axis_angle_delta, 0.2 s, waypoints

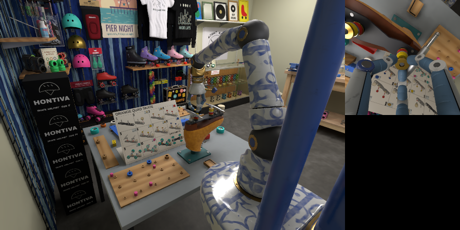R 520 -100 1056, -2 -2 -100, -2 100 -2, 21, tips 0 -19 147, 15 9 146, -17 9 146. Base. Camera -185 500 1424, 77 -49 -40, -53 -85 0

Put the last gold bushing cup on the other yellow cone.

position: 0.0 0.0 -0.8; rotation: -0.32 -0.95 0.06 0.1; gripper: 0.6; thumb: 0.0 0.7 -0.3; index: -0.6 -0.6 -0.3; middle: 0.6 -0.5 -0.3
base: 0.0 0.0 0.0
